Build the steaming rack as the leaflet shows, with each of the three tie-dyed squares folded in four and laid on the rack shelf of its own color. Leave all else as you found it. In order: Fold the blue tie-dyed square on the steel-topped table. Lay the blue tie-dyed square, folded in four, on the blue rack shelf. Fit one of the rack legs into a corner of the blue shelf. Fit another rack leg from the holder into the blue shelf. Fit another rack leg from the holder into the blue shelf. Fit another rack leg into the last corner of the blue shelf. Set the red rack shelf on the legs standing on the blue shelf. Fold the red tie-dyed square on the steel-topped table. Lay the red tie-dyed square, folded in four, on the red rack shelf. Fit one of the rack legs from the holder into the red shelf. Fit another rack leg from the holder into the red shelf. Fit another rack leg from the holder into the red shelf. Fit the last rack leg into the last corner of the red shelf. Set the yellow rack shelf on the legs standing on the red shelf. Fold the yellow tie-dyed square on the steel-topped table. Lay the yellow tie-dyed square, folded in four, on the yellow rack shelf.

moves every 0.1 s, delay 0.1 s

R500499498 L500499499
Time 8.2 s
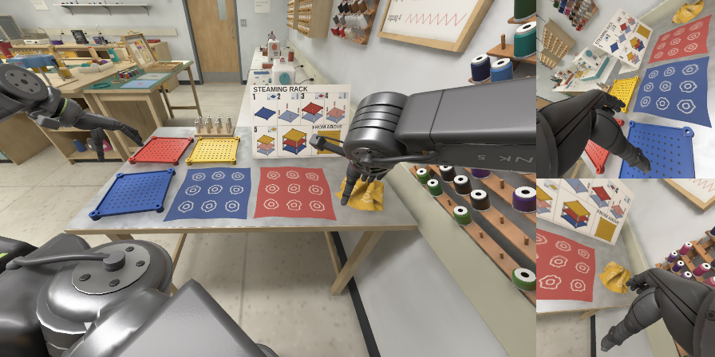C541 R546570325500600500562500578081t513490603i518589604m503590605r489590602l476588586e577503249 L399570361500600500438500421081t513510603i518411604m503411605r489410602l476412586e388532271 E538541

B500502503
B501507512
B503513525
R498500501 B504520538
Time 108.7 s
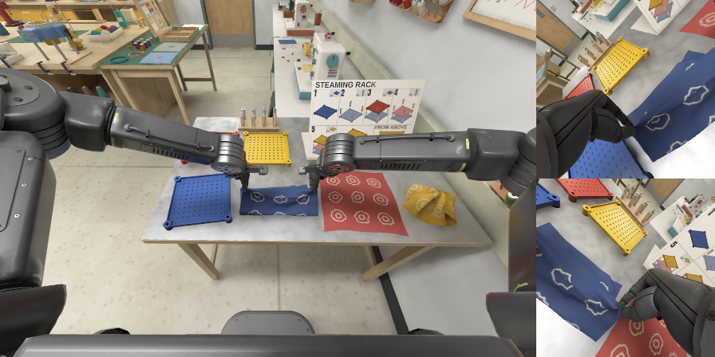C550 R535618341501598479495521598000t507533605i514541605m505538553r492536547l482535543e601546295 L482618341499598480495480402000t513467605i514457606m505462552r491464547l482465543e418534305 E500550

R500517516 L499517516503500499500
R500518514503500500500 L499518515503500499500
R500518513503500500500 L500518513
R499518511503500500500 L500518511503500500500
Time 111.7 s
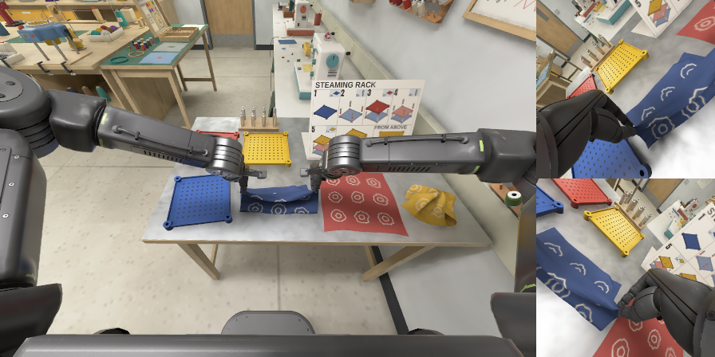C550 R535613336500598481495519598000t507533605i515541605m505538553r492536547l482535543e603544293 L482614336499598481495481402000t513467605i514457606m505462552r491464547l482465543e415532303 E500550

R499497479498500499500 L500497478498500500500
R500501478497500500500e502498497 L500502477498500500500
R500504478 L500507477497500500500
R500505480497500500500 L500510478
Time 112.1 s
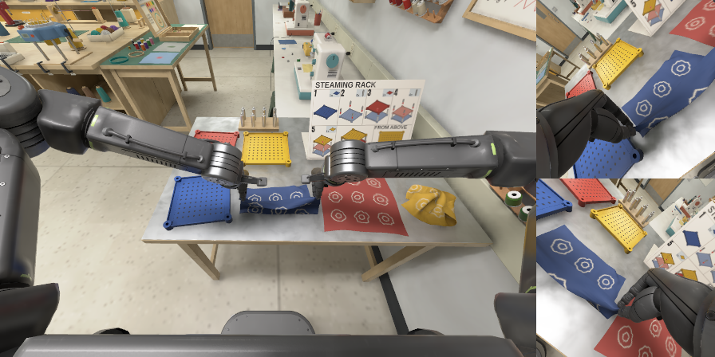C550 R535612329501598479495521598000t507533605i515541605m505538553r492536547l482535543e605543291 L482614328499598480495480402000t513467605i514457606m505462552r491464547l482465543e414531302 E500550

R500506483 L500511481497500501500
R500506490 L499509489e504503503
R499504498 L499507498e505503503
R499503509 L500504508501500500500e503502502
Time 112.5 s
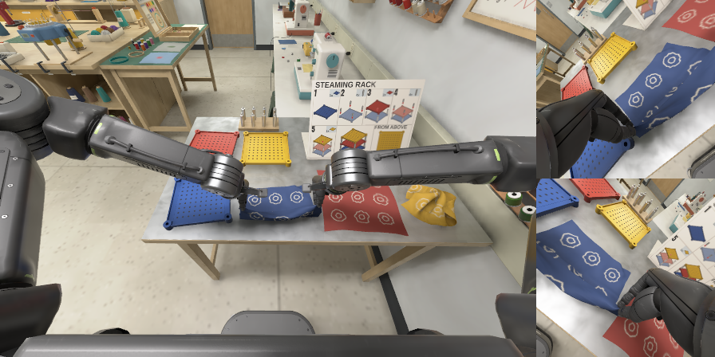C550 R535614324501597477495523597000t507533605i515541605m505538553r492536547l482535543e606544291 L482617323499597477495477403000t513467605i514457606m505462552r491464547l482465543e414533303 E500550

R499502517501500500500 L500503515e502502502
R500501522502500500500 L500502520502500499500e503502502
R500501525 L499502523502500499500
R500502524503500500500 L499502522503500500500
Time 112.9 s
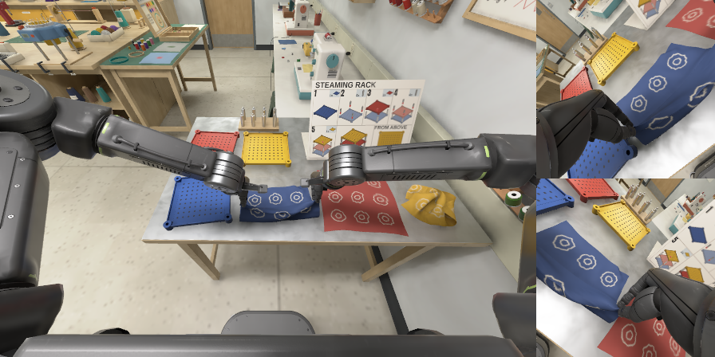C550 R535616330501598478495522597000t507533605i515541605m505538553r492536547l482535543e604544292 L482619328499598478495478403000t513467605i514457606m505462552r491464547l482465543e415533304 E500550

R500503522 L500503520
R500505519 L500505518502500500500
R500508518502500500500 L500507516502500500500
R500510518502500500500 L499509515
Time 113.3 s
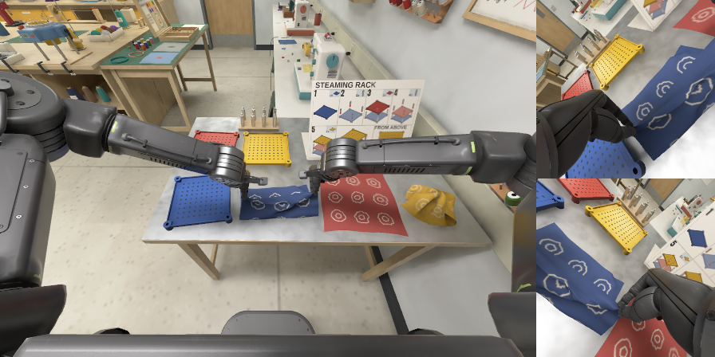C550 R535617338501598480495520598000t507533605i515541605m505538553r492536547l482535543e602545294 L482620336499598480495480402000t513467605i514457606m505462552r491464547l482465543e416535305 E500550

R500512517503500500500 L499510514502500500500
R500513516 L500511514502500499500
R500514515502500500500 L500512513503500499500
R499515514502500500500 L500512512
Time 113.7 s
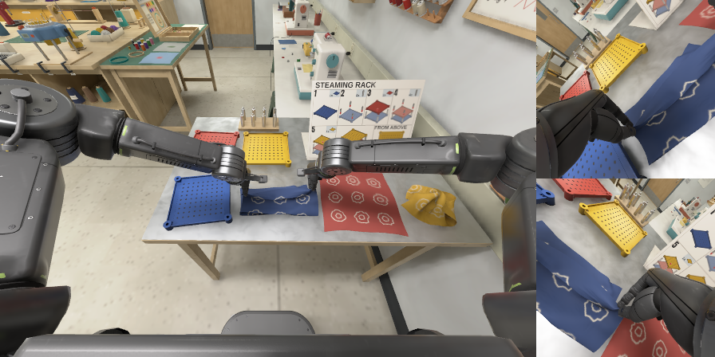C550 R535622345501598482495518598000t507533605i515541605m505538553r492536547l482535543e599548296 L482624342499598482495482402000t513467605i514457606m505462552r491464547l482465543e418539306 E500550

R499515513503500500500e493508506 L500512510502500500500
R500516512e492506507 L499513510502500500500
R500516511503500501500 L499513510503500500500
R500515510 L500513508
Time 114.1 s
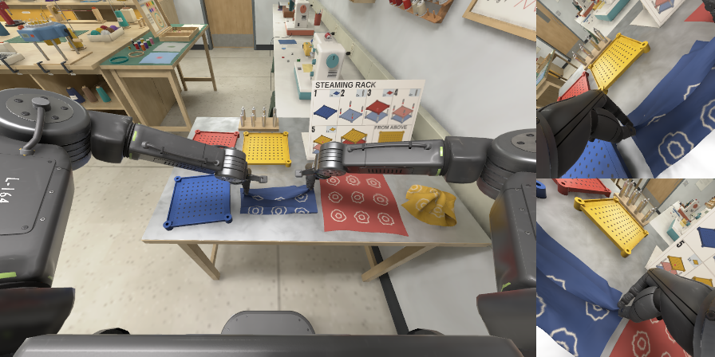C550 R535627349501599484495516599000t507533605i515541605m505538553r492536547l482535543e597550298 L482628345499599484494484401000t513467605i514457606m505462552r491464547l482465543e419541307 E500550

R500515508502500500500 L500511507
R499512506 L500509504501500500500e500512501
R500508504 L499506503e497515500
R500504502501501500500 L499503501502499500500e498512500
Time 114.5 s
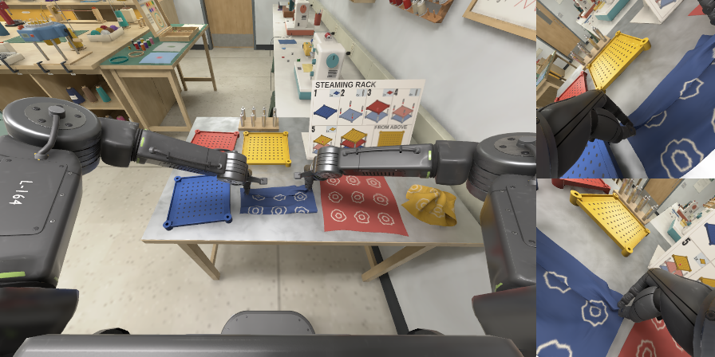C550 R535632352500599486494514599000t507533605i515541605m505538553r492536547l482535543e595553299 L482632348499599485494485401000t513467605i514457606m505462552r491464547l482465543e420544307 E500550

hold
hold
hold
hold
R499500499 L499500500
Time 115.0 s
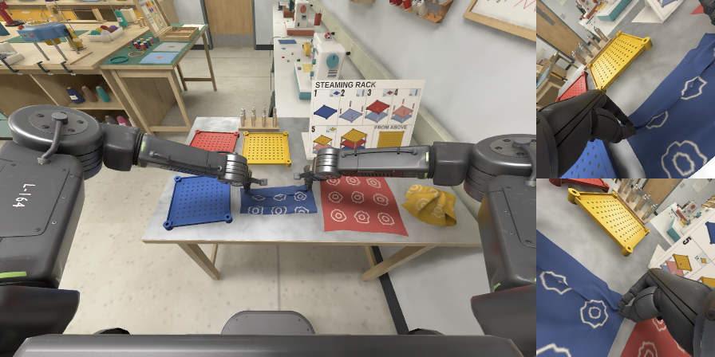C550 R535633353500599486495514599000t507533605i515541605m505538553r492536547l482535543e595554299 L482633348499599487495487401000t513467605i514457606m505462552r491464547l482465543e419547307 E500550

R498501500 L498502501
R497503501 L497503502499501500500
R496505502 L496505502
R495506503500499500500 L496505503
R495505503 L495505503
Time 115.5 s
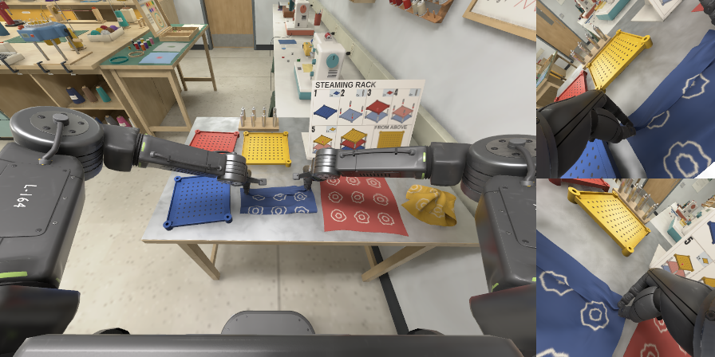C550 R534634353500599486495514599000t507533605i515541605m505538553r492536547l482535543e594555300 L481634349499599486495486401000t513467605i514457606m505462552r491464547l482465543e419548307 E500550

R497504502 L496504502
R498503501 L497503501
hold
hold
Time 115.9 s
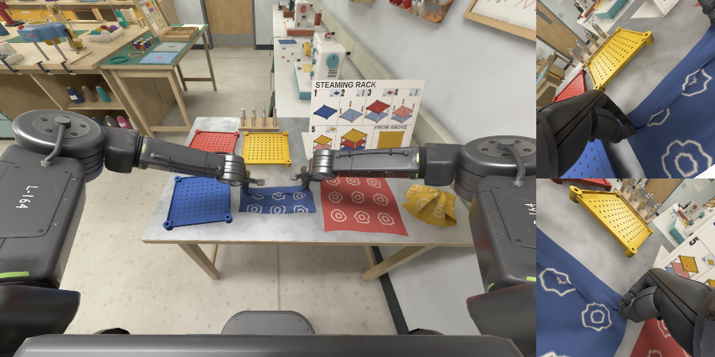C550 R533636354500599486495514599000t507533604i515541605m505538553r492536547l482535543e593556301 L480636350499599486494486401000t513467605i514457606m505462552r491464547l482465543e419549307 E500550

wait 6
Rt506511496i501491496m500499501r500500501l500500501 Lt501490496i502510496m500500501r500500501l500500501
Rt506500499i500503500m500499505r500499504 Lt500501498i500498499m500501505r500500503
Rt505490500i498516501m500499508r500498507l500499504 Lt500511500i499487500m500501508r501502506l500501504
Rt505487500i498517500m500500507r500499504l501498506 Lt499513500i498485500r500501504l501502506
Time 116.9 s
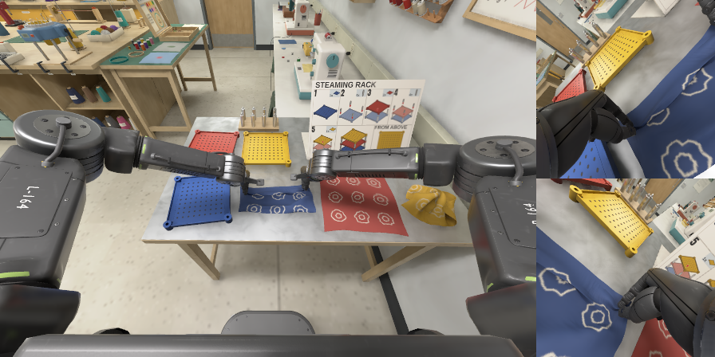C550 R533636355500599486495514599000t507532604i514542605m505537554r492536548l482535543e592556301 L480636350499599486494486401000t513467604i514456605m505462554r491464548l481465544e419549307 E500550

Rt503488500i499516500m500500502 Lt499512500i498486500m500499503
Rt501494500i500507500m500500502r500500502l500499503 Lt500506500i499494500m500500502r500500502
Ri500502500 Lt500502500
Rl500500501 Lm500501502l500500501
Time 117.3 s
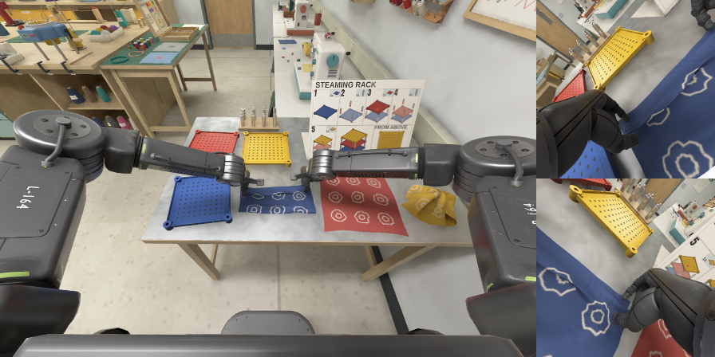C550 R533636355500599486495514599016t513520604i513559605m505537560r492535553l482533549e592556301 L480636350499599486494486401016t512480604i513441605m505463560r491465553l482467549e419549307 E500550

Rm500500501r500500501 Lr500500501
Rm500500501 Lr500500501
hold
Lr500501501
R500498499 L500498500
R500496500 L499496501
R499491501501499499500 L499491502500501500500
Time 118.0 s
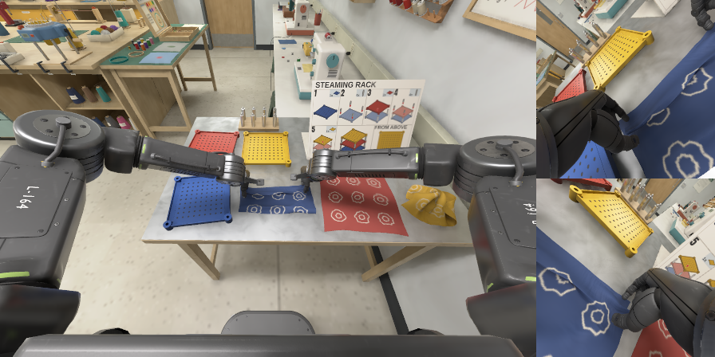C550 R533636355500599486495514599016t513520604i513559605m505537562r492534555l482533550e592556301 L480636350499599486494486401016t512480604i512441605m505464562r492466555l482467550e419549307 E500550

R499487501502497499500 L498487501501503500500
R498483500502495500500 L498483501502504499500
R498480500502494500500 L498481500503506499500
R498480500503492501500 L498481499503509499500e493487496
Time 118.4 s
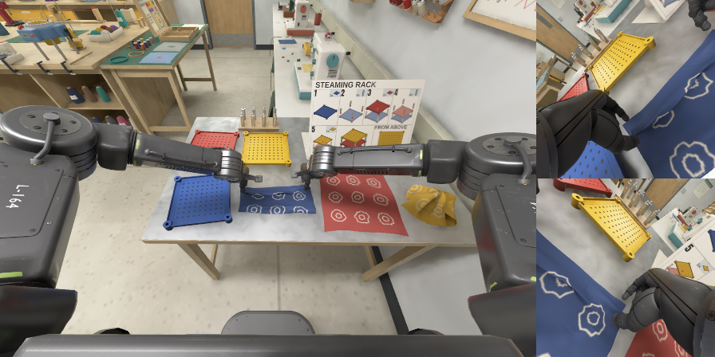C550 R532631355501599488491512599016t513520604i513559605m505537562r492534555l482533550e593554301 L479631351499599487491487401016t512480604i512441605m505464562r492467555l482467550e417547306 E500550

R498482500503489501500 L498482499503512499500
R497484499503485501500 L498484497503515499500
R495485499503482501500 L498485496503517499500
R494486499504481501500e505491496 L497486495504519499500
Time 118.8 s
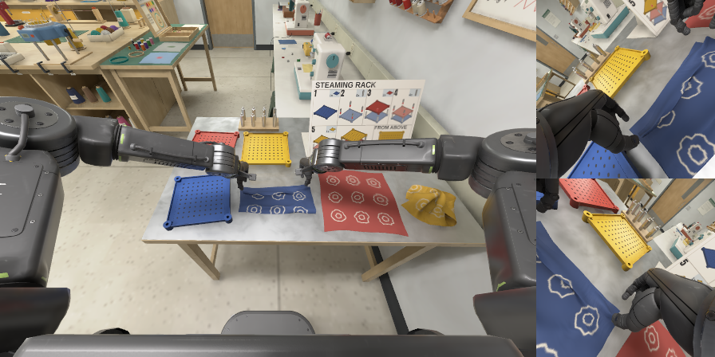C550 R532626356502600491477509597016t513520604i513559605m505537562r492534555l482533550e595551299 L478626351499600491477491403016t512480604i512441605m505464562r492467555l482467550e414543305 E500550

R493487499504481502500e504490497 L497487495504519498500
R492488499504481502500 L495488494503519498500e481500489
R490489498503480502500 L494489493503519498500e482500489
R490491498503481501500 L494491492503519499500e483500489
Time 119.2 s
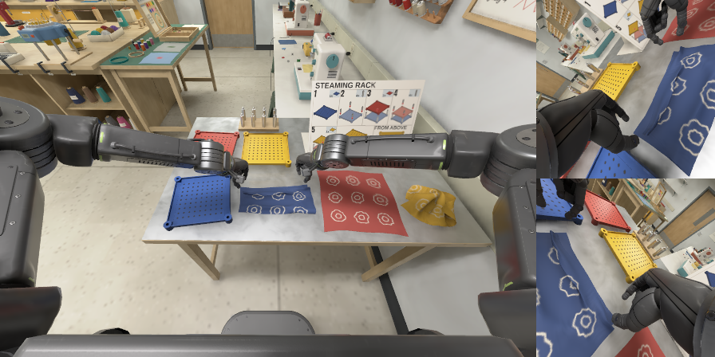C550 R529622356502600496456504589016t513520604i513559605m505537562r492534555l482533550e597548298 L477622350499600496455496411016t512480604i512441605m505464562r492467555l482467550e408540301 E500550

R490492498503483501500 L494492492503518499500e485500490
R492494498503486501500 L495494493503514499500e488503492
R494496498502490501500 L497496494502510499500e491503494
R496498498501494501500 L498498496501506499500e494503496
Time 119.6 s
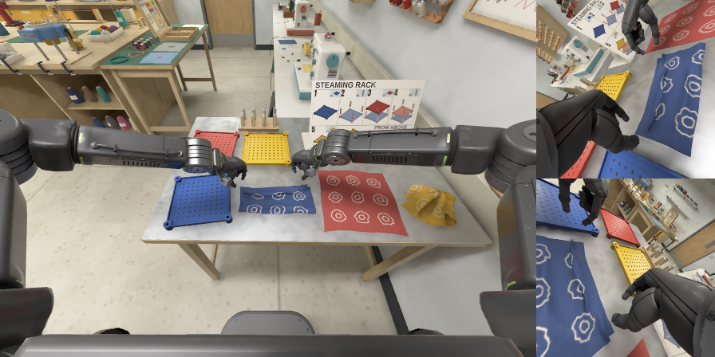C550 R526619356501600500438500578016t513520604i513559605m505537562r492534555l482533550e597546298 L476619347500600500438500422016t512480604i512441605m505464562r492467555l482467550e402541297 E500550

Le498504499
hold
hold
hold
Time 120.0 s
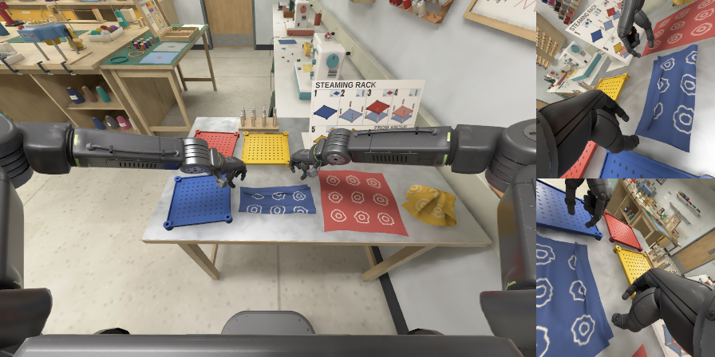C550 R525619355500600501436500577016t513520604i513559605m505537562r492534555l482533550e597546298 L475619347500600500436500423016t512480604i512441605m505464562r492467555l482467550e401542296 E500550

R495499499500498500500t500499500i500501500 L501499497501502500500t500501500i500499500
R488499499500496500500 L502499495501505501500
R478500498500492500500 L503500493502509501500
R470501498500489500500 L504501491503512501500
R464501497500486500500 L505502488503515501500
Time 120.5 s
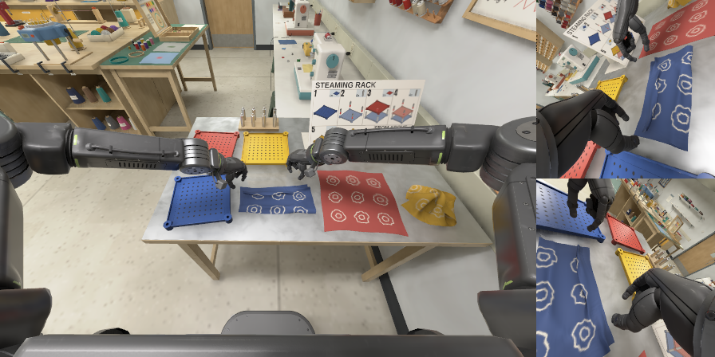C550 R522619356500600500433500574017t513519604i513560605m505537562r492534555l482533550e595546299 L476619346500600501432501427017t512481604i513440605m505464562r492467555l482467550e401541296 E500550

R462501497500485500500i500499500 L505503487503516502500e498504499
R462502497500484500500e471503515 L505504487504517502500
R463503497500484501500 L505505488504518502500
R465504497500484501500 L505505488504518502500e501502501
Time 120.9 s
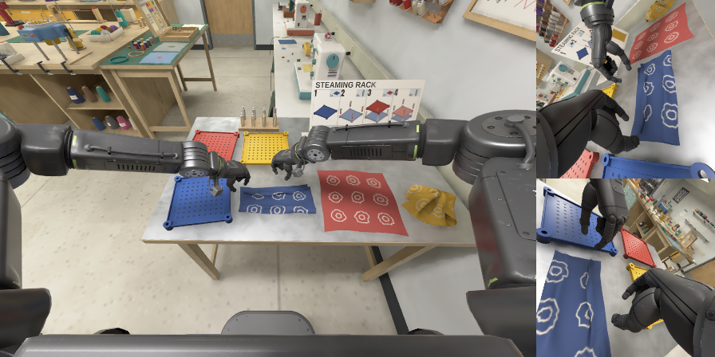C550 R510619355501600500421500561017t513519604i513560605m505537562r492534555l482533550e587547304 L477620343498600505420502440017t512481604i513440605m505464562r492467555l482467550e400542296 E500550

R467505497500484501500 L505506489504518502500e501505501
R470506497500484501500 L505507489503517502500e500507501
R472507496500484501500 L504508489504518502500e500507501
R474507496501483500500 L504509490504518501500e500510501
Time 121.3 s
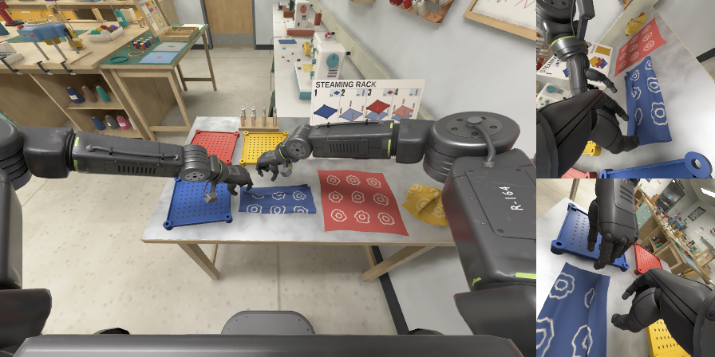C550 R498621354500600500411500545017t513519604i513560605m505537562r492534555l482533550e578550308 L479622339498599510409502459017t512481604i513440605m505464562r492467555l482467550e400543296 E500550

R475508496501483500500 L504510490504518501500
R477509496500484500500 L503510491503517502500
R479510496500485501500 L503512490503517502500
R481514496500486501500 L503514491502513501500
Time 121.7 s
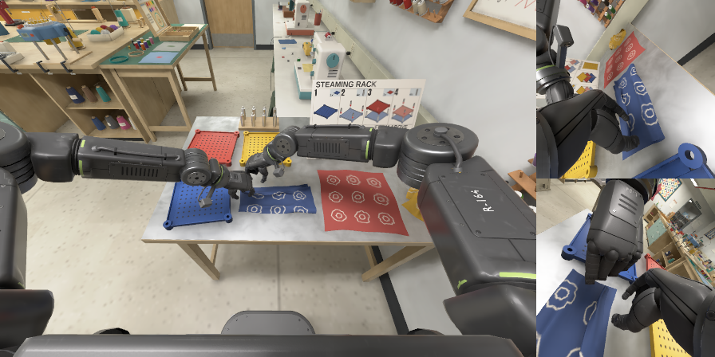C550 R489624353500600500404500527017t513519604i513560605m505537562r492534555l482533550e571557310 L480625336498599515402502479017t512481604i513440605m505464562r492467555l482467550e401545296 E500550

R483518496501488501500 L503517492502509501500
R486522496500490500500 L502520493501506500500
R489524496500492500500 L501522494500504500500
R492521497500494500500e483515498 L501518495500503500500
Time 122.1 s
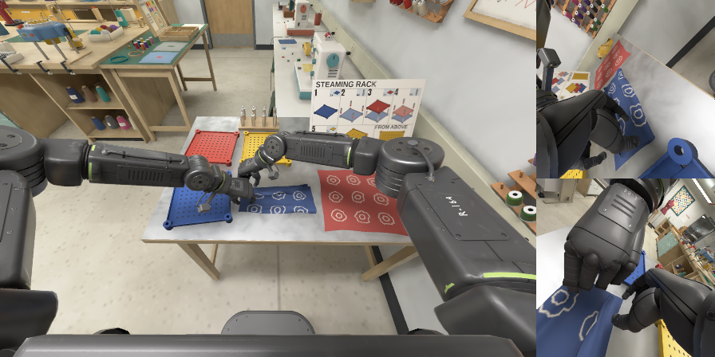C550 R483630353500600500401500512017t513519604i513560605m505537562r492534555l482533550e564565310 L481630334499598518400501492017t512481604i513440605m505464562r492467555l482467550e402549297 E500550

R495516497501496500500 L501513496
R498508498501498500500 L501507497
hold
R501500499
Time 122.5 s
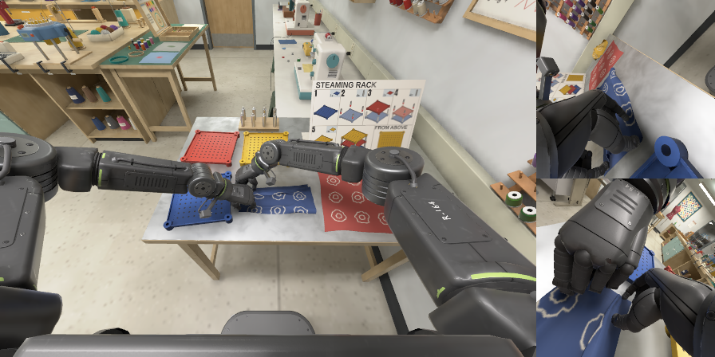C550 R481636352500600500400500506017t513519604i513560605m505537562r492534555l482533550e559569310 L481636333500598517400501495017t512481604i513440605m505464562r492467555l482467550e402552298 E500550

hold
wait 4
L502499498
R501499499
hold
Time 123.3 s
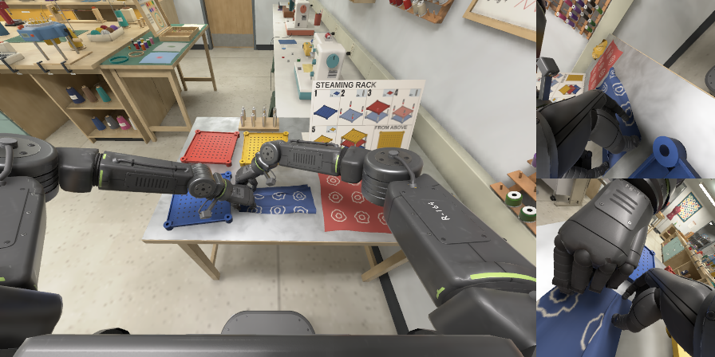C550 R481637352500600500400500506017t513519604i513560605m505537562r492534555l482533550e559569310 L481637333500598518400501495017t512481604i513440605m505464562r492467555l482467550e403552298 E500550

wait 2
R501500499 L501500499
R501501499 L501501499
R501502499 L501502499
R501503498 L501503499
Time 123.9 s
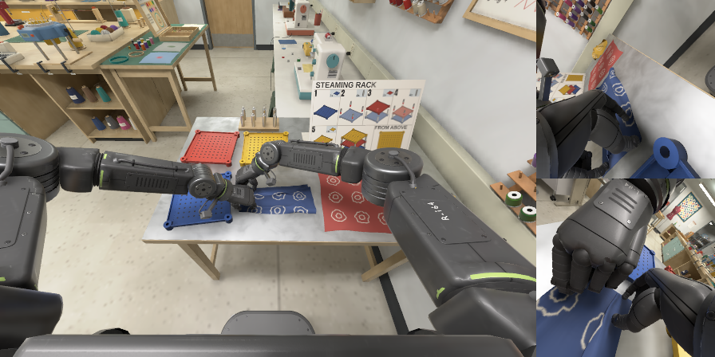C550 R481637352500600500400500506017t513519604i513560605m505537562r492534555l482533550e559569310 L481637333500598517400501494017t512481604i513440605m505464562r492467555l482467550e403553298 E500550

R501503498 L501503499
R501503498 L501503499
hold
L501502500t501499500
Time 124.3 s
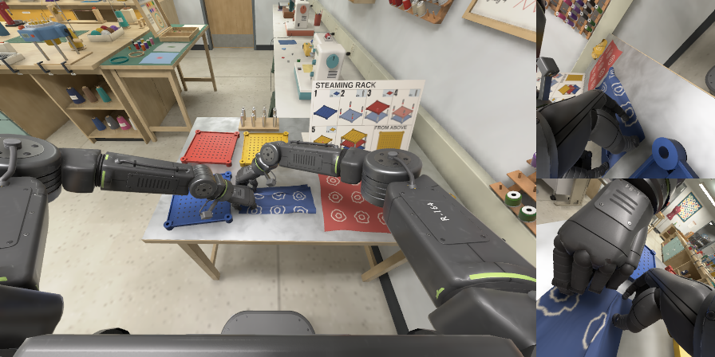C550 R481638352500600500400500506016t512519604i513560605m505537562r492534555l482533550e559570310 L481638334500598518400501494017t512482604i513440605m505464562r492467555l482467550e403553299 E500550

hold
Rt501500501
hold
Ri499500500
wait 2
Lt501498500
Rt501499500
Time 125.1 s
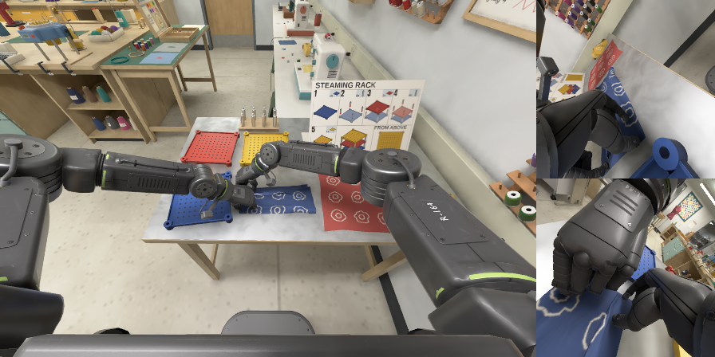C550 R481637352500600500400500506017t512519604i512560605m505537562r492534555l482533550e559570310 L481637334500598518400501494017t513482604i513441605m505464562r492467555l482467550e403553299 E500550

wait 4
Rt502499500
hold
Lt501497500
Ri501500500 Li500499500
hold
hold
R501503499t502500501
hold
R501500499
R501500499499500500500i499500500
R501501499498500500500
R501500498496499500500
R501499498495499501500
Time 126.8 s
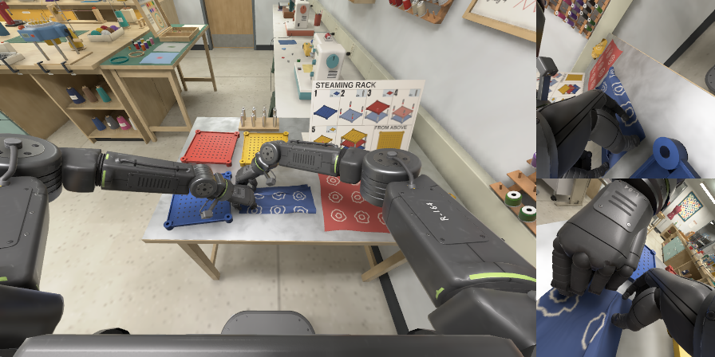C550 R481637352500600499400500505017t513519605i513560605m505537562r492534555l482533550e559570310 L481637334500598518400501494017t513481605i513440605m505464562r492467555l482467550e403553299 E500550

R501498497493500501500t501499500
R501498497492500500500 Lt500498500
R501499496492500500500t499500500 Li499500500
R501500496493500500500
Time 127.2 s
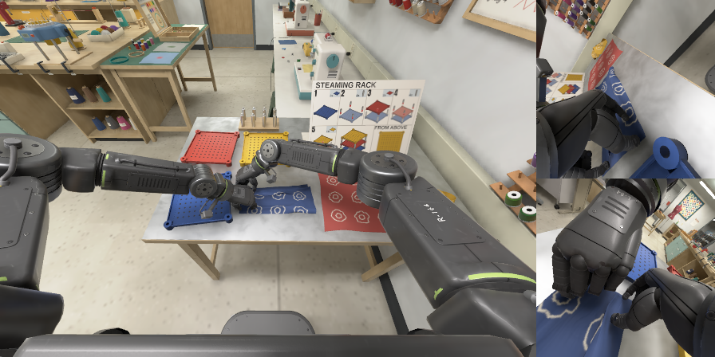C550 R481637351500600492400500505017t514518605i512560605m505537562r492534555l482533550e557571310 L481637334500598518400501494017t513481605i513440605m505464562r492467555l482467550e403553299 E500550

R501500496495500500500
hold
R501500498498500500500
Li501500500
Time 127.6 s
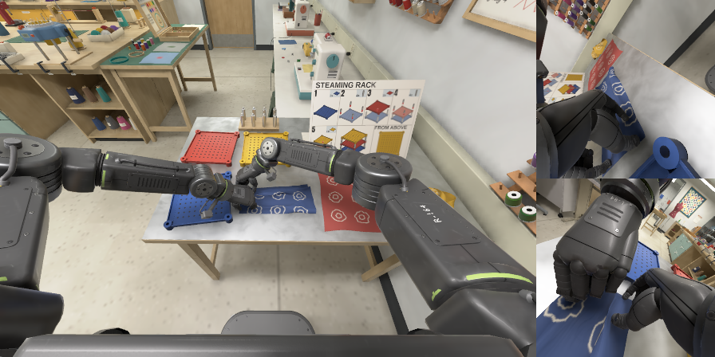C550 R481637350500599485400501505017t513519605i512560605m505537562r492534555l482533550e556572310 L481637334500598518400501494017t513481605i512440605m505464562r492467555l482467550e403553299 E500550

hold
R501500499
hold
L501502498i500501500
Lt500499500
Rt499500499
Lt500499500i499500500
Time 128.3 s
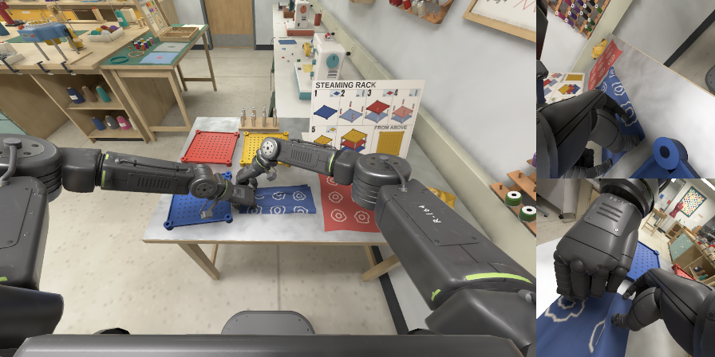C550 R481637350500599484400501505017t513519605i512560605m505537562r492534555l482533550e555572309 L481637333500598518400501494016t513481605i513440605m505464562r492467555l482467550e403553299 E500550

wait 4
R501500499
R501502499
R501503498 Li500501500
R500503498t500500501
Lt501500500
